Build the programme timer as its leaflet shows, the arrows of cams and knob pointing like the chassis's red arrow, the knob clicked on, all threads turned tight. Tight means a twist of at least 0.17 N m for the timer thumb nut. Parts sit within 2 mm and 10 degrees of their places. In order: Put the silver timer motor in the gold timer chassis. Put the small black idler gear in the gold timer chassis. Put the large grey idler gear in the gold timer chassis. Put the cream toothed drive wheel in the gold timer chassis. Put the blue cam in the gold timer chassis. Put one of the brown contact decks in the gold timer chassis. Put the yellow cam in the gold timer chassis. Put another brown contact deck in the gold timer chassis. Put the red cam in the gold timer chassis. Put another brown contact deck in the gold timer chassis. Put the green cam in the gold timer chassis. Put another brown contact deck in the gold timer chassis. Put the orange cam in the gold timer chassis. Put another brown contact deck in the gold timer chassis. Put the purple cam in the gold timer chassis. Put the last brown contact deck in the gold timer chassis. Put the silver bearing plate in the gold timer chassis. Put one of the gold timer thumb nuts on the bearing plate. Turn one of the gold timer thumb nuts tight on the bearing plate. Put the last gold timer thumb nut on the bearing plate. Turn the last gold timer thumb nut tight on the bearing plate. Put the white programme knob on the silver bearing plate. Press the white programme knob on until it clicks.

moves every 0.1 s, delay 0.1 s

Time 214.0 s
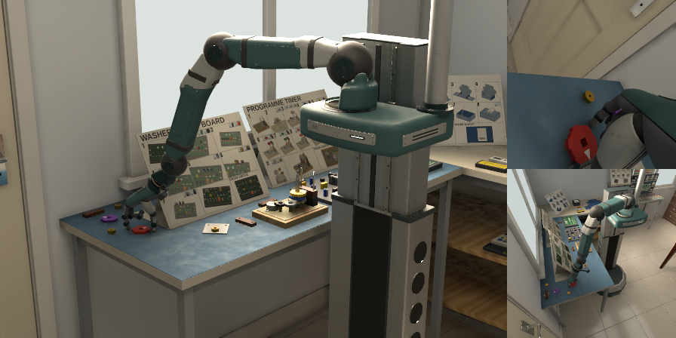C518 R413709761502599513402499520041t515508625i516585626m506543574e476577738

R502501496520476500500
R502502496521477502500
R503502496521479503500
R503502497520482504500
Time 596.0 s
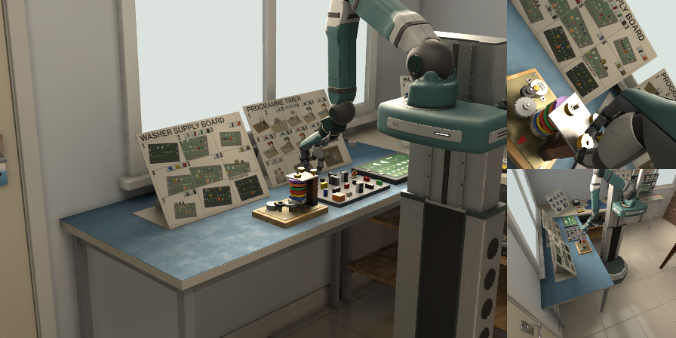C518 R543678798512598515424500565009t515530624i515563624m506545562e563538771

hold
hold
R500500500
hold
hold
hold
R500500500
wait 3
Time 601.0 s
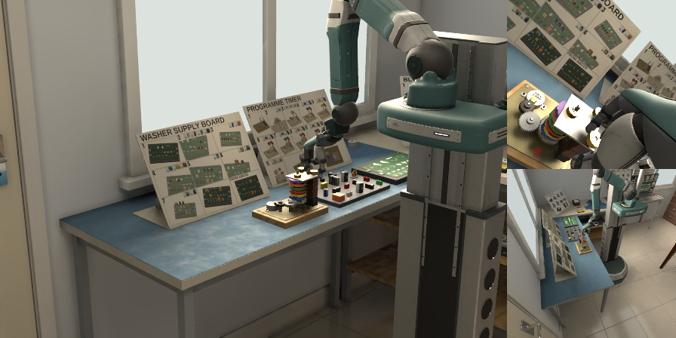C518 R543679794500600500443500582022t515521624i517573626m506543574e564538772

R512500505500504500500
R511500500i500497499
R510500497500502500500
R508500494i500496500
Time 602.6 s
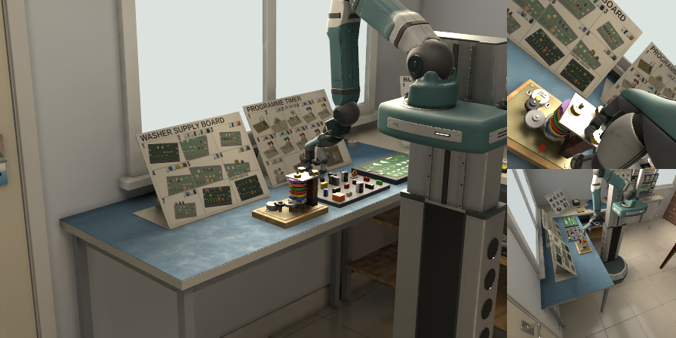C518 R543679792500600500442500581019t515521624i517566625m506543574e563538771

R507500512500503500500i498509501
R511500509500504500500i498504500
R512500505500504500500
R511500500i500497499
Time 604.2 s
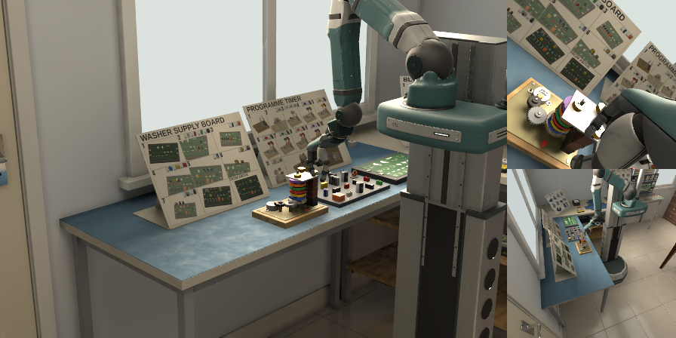C518 R545679790500600500442500581018t515521624i517565624m506543574e563538771

R497500511500501500500i499510502
R502500512500502500500i498509501
R507500512500503500500i498508501
R511500509500504500500i498504500
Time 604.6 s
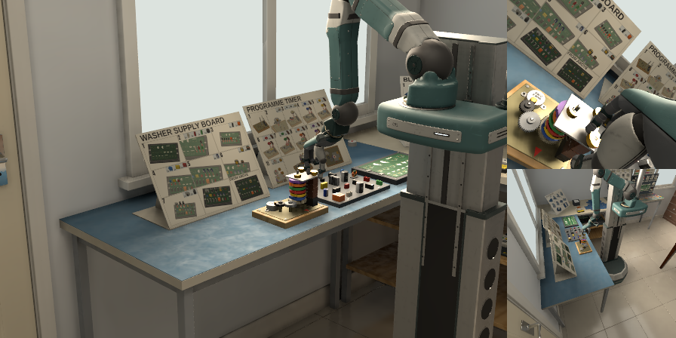C518 R544679795500600500443500582023t515521624i516575626m506543574e565538772

R512500505500504500500i499500500
R511500500i500497499
R510500497500502500500i500495499
R508500494
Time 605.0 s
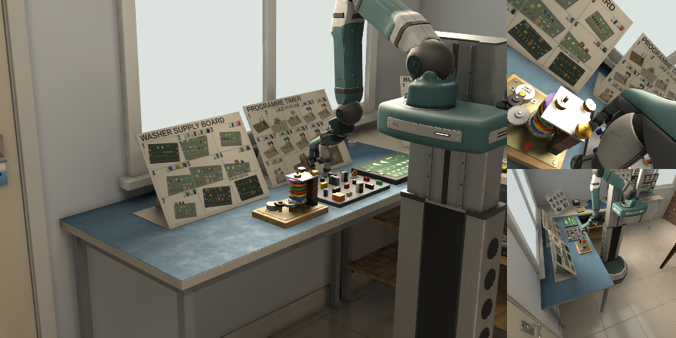C518 R548679797500600500447500585024t515521624i515576626m506543574e567538774

R505500492500500500500i500496500
R501500490500498500500i501496500
R497500489500497500500
R493500490500497500500
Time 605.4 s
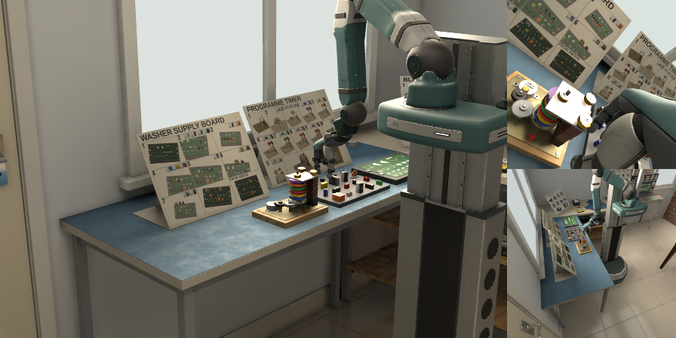C518 R550679793500600500447500585023t515521624i514574625m506543574e567538774

R488500490500496500500i502496500
R482500491500495500500i502495500
R478500495500495500500
R483501502500496500500i501506501
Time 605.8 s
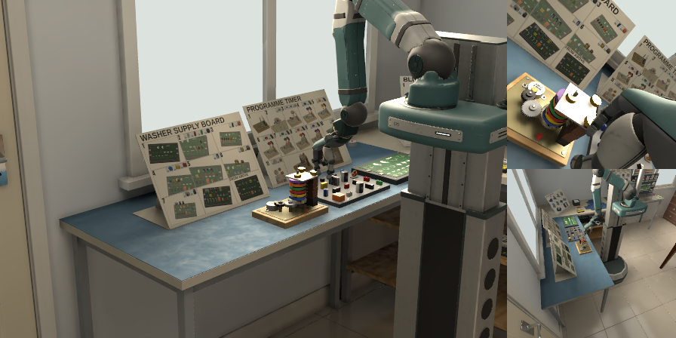C518 R548678790500600500444500583018t515521624i515565624m506543574e565538772

R489501508500498500500i500508501
R494500510500500500500i500509501
R497500511500501500500i499510501
R502500512500502500500i498509501
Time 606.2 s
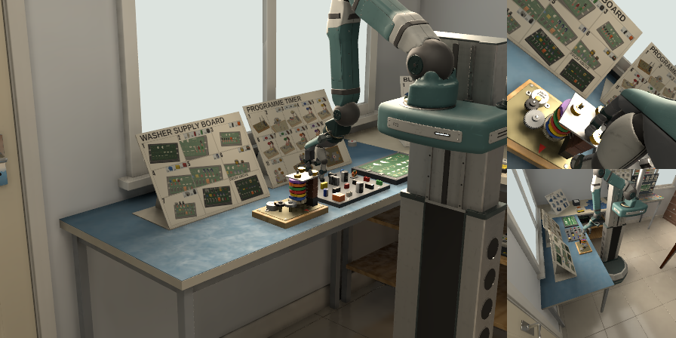C518 R543679792500600500442500581019t515521624i517567625m506543574e563538771

R506500512500503500500i498508501
R506500507
Ri499500500
Ri500496499
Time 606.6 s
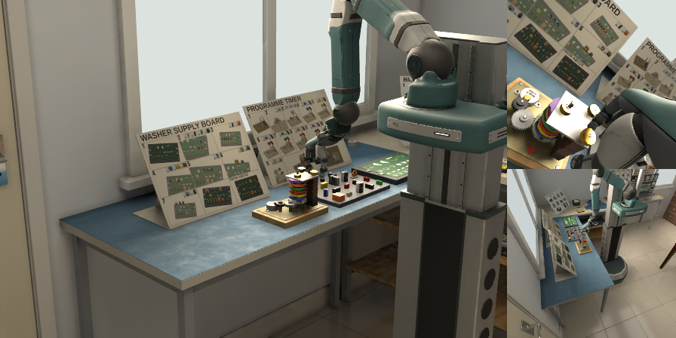C518 R545679796500600500444500583024t515521624i515577626m506543574e565538772

hold
Ri500496500
R500500500i500497500
Ri500496500
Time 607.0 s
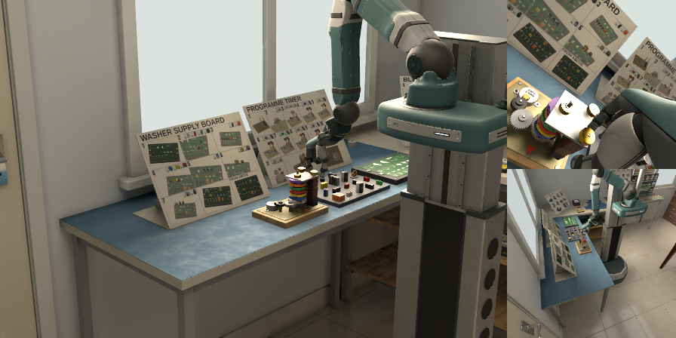C518 R545679796500600500444500583023t515521624i515575626m506543574e565538773

hold
R503500501500501500500i500496499
R508500502500502500500i500496499
R511500501500503500500i500495499
R512500498i500495500
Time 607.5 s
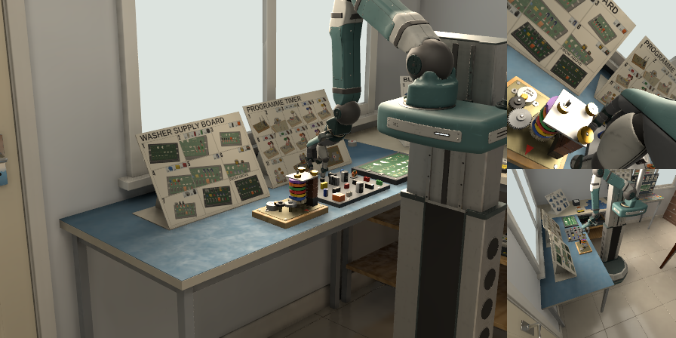C518 R546679797500600500446500584023t515521624i515574625m506543574e566538773

R510500494500502500500
R507500492
R503500490500499500500
R499500488500498500500i501495499
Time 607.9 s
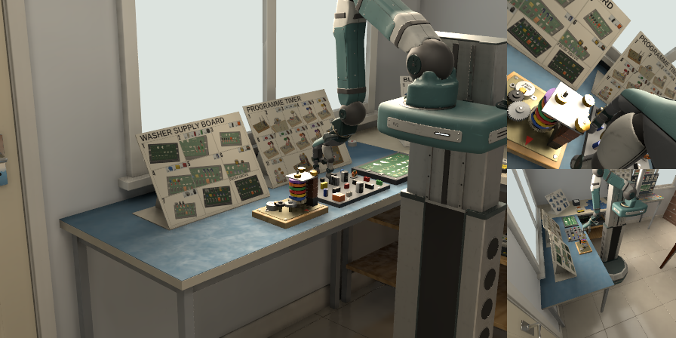C518 R550679795500600500448500585022t515521624i514573626m506543574e567538774

R495500489500497500500
R490500490500496500500
R486500493500496500500i501500500
R485501497500496500500i501504501
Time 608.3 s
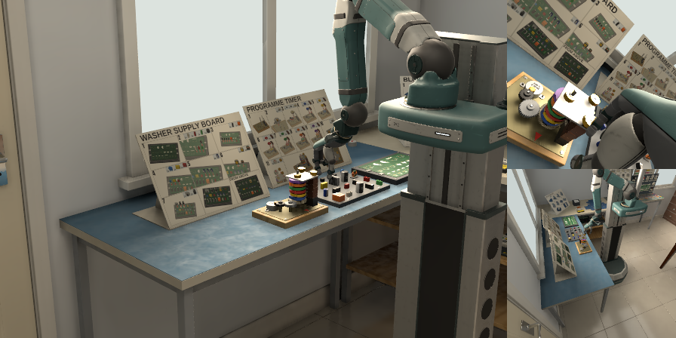C518 R549679791500600500445500584019t515521624i515566624m506543574e565538773

R486501502500497500500i501507501
R488501505i500509502
R491500508i499510502
R495500511i499511502
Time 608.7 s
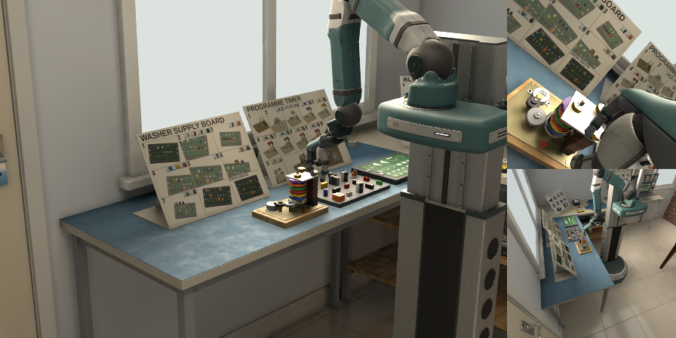C518 R544679791500600500442500581019t515521624i517566625m506543574e563538771

R500500512500502500500i498509501
R505500512500503500500i498507500
R506500509
R504499504500501500500i499499500
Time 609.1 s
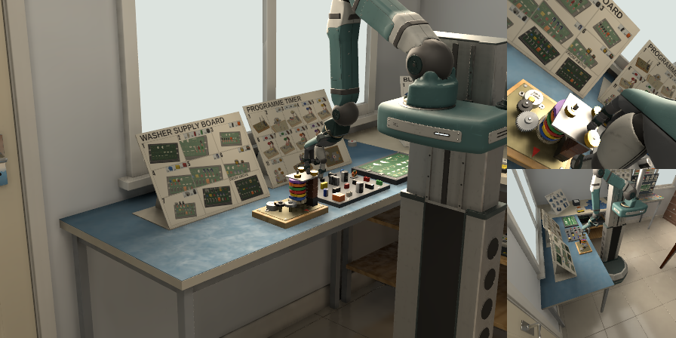C518 R544679795500600500443500582024t515521624i515577626m506543574e564538772

Ri500496500
Ri500495500
hold
Ri501495499
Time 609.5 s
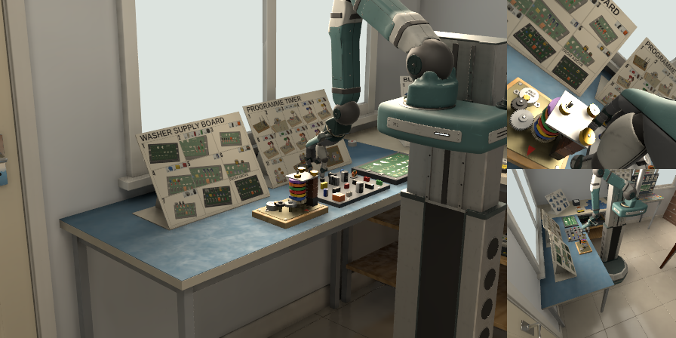C518 R545679796500600500444500583024t515521624i515575626m506543574e565538773

hold
R503500501500501500500i501495499
R508500502500502500500
R511500501500503500500i500494499
R511500498
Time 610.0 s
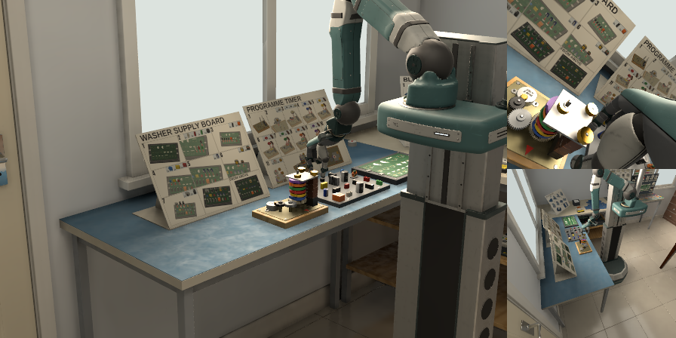C518 R546679797500600500445500584023t515521624i515574625m506543574e566538773

R510500495500501500500
R507500491
R503500490i501496500
R499500489500498500500
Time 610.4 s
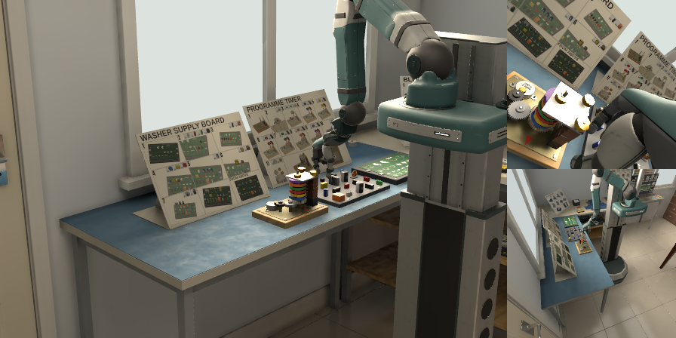C518 R550679795500600500447500585022t515521624i515572625m506543574e567538774

R495500489500497500500i501497500
R490500490500496500500
R486500493500496500500i501501500
R485501497500496500500i501504501
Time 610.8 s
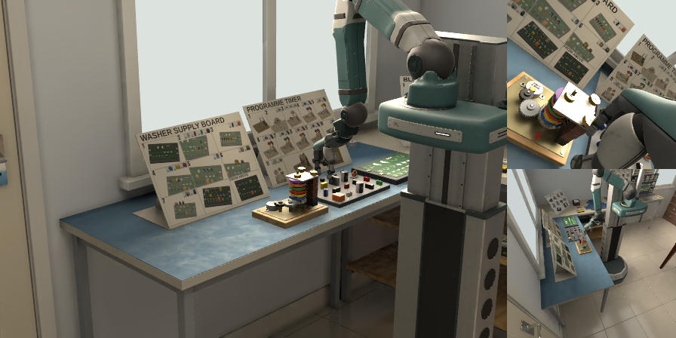C518 R549679791500600500445500583019t515521624i515566624m506543574e565538773

R486501502500497500500i500507501
R488501505i500509502
R491500508i499510502
R495500511500501500500i499511502
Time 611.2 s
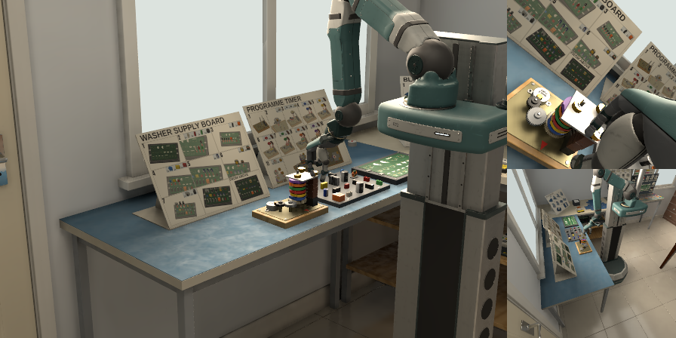C518 R544679791500600500442500581018t515521624i517565624m506543574e563538771

R500500513500502500500i498509501
R505500512500503500500i498507500
R506500508
R504499504i500498499
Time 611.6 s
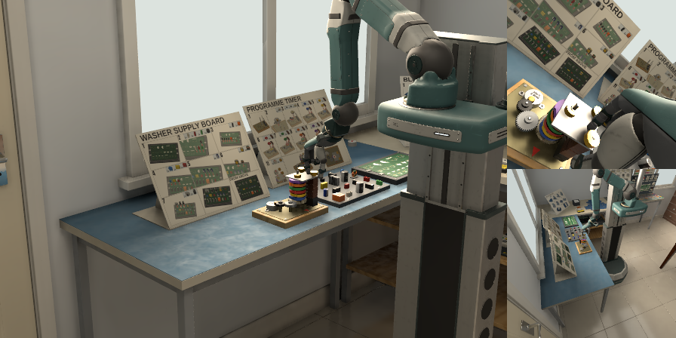C518 R544679795500600500443500582024t515521624i515577626m506543574e564538772

Ri500495499
R500500501
Ri500495500
hold
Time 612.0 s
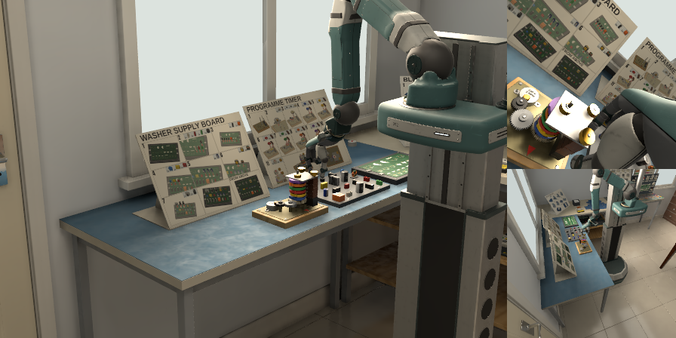C518 R545679796500600500444500583024t515521624i515575625m506543574e565538773

Ri501495500
R499500502t501503500i501495499
R496500506500501501500t502515497i502484496m500500498
R495500507t503527493i504474492m500500497
Rt503528490i504473490m500500497
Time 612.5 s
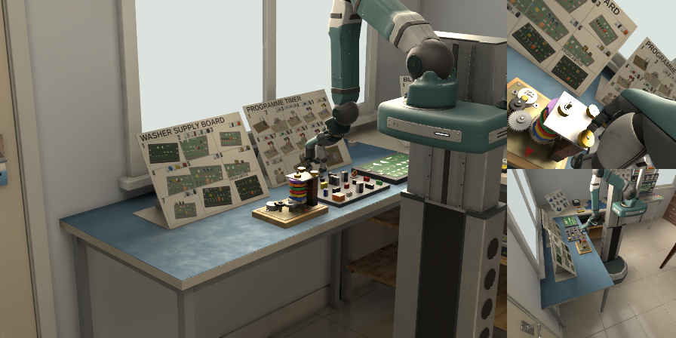C518 R544679798500600500445500583017t515525624i516570625m506543573e565538773

Rt499492502i498506502m500500502
R499499501500500500500t499491502i497509502
Rt499489502i497510502
R500500500t500494501i499505501
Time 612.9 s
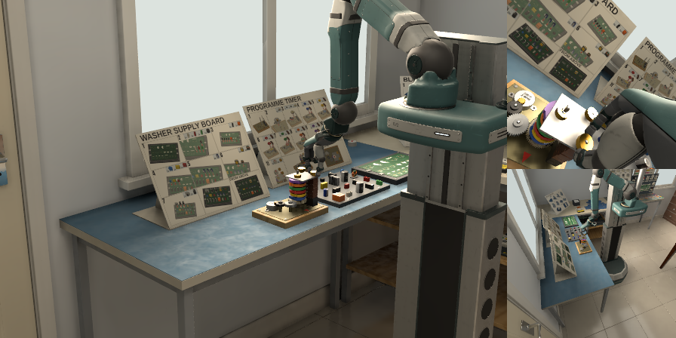C518 R543679799500600500445500583014t515526624i516567625m506543573e565538773

Rt500507500i500496500
Ri500494500
Ri500493500
Rt500506500i500494500
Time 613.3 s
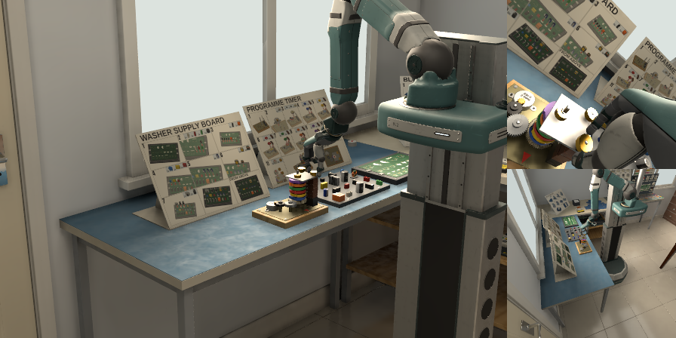C518 R543679799500600500445500583014t515527625i515569626m507543574e565538773

Rt501500500i501493500
Ri501493500
Rt501507498i501494498
Rt501514496i501490496m500500497
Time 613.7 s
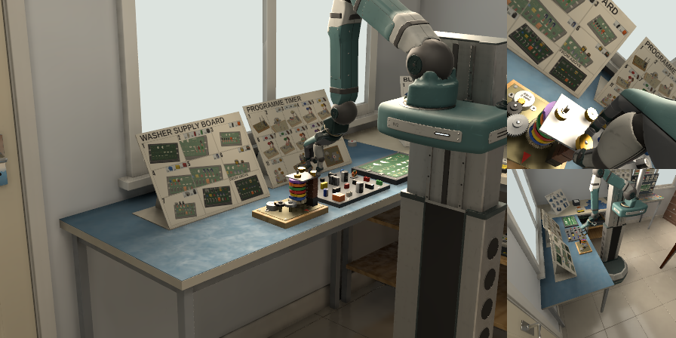C518 R543679799500600500445500583011t515528625i515564626m507543574e565538773

Rt501512497i501492497
Rt501509498i501493498m500500497
R500500500m500500497
Rm500500497
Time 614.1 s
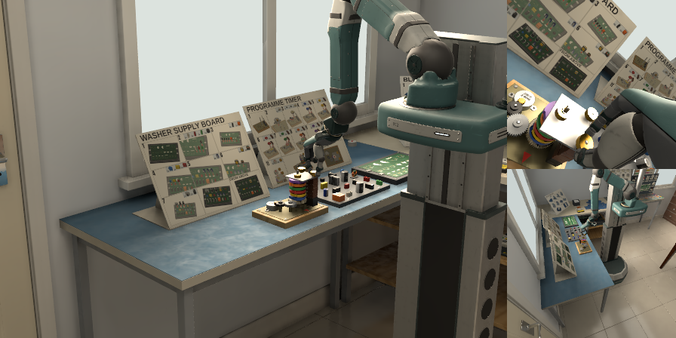C518 R543679798500600500445500583009t515529624i515563625m507543571e565538773

Rm500500497
hold
Rm500500497
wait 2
Rm500501498
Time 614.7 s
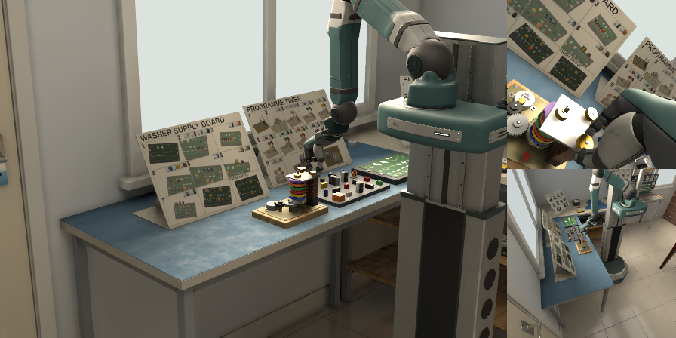C518 R543679798500600500445500583009t515529624i515563625m507543566e565538773

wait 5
Ri501492498m500500501
Rt500496500i500504500m500500502
Rt498495500i501505500m500500503
Rt493497500i507503500m500500503
Rt488502500i512498500m500500503
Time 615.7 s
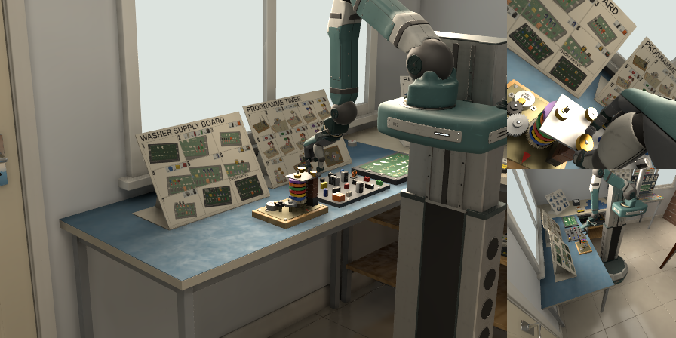C518 R543679798500600500445500583015t514526624i516567625m507544566e565538773

Rt486506500i514494500
Rt490508500i509492500m500500502
Rt499510500i501490499
Rt509514499i494486497
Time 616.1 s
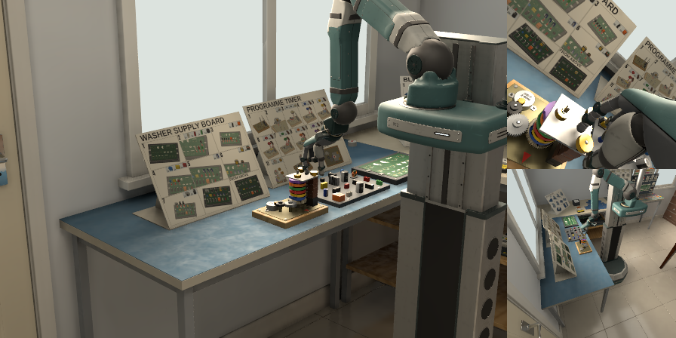C518 R543679798500600500445500583006t499531625i531561626m507544569e565538773

Rt513516498i491484495m500500501
Rt514509499i494489496
Ri495490496
Rt514510498i495489495
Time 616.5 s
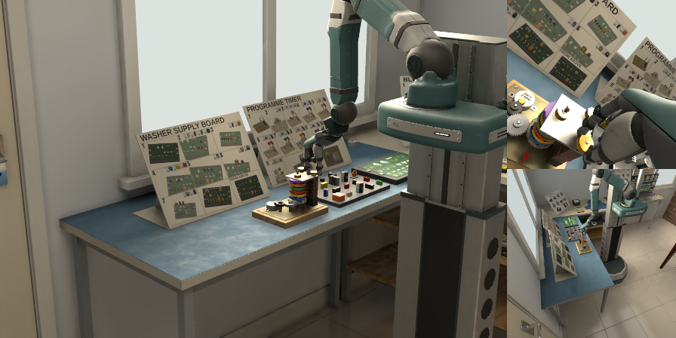C518 R543679798500600500445500583000t503535625i527557626m507544570e565538773

Rt513511496i494489494
Rt513513495i494488494m500500501
Rt513514495i494487494
Rt512515495
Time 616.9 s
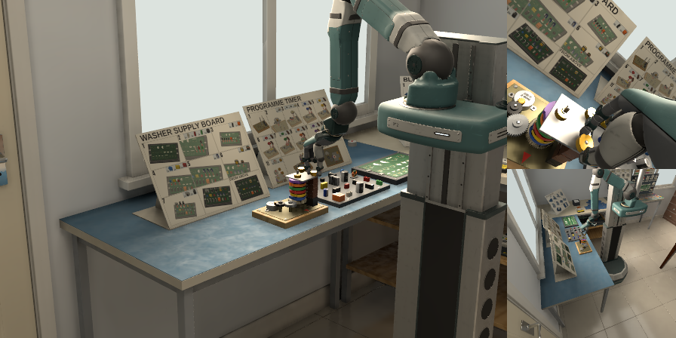C518 R543679799500600500445500583005t508532625i522560625m507544571e565539773

Rt511516494
Rt509517494i499485495
Rt503498499i498503500
Rt502495500i498506500
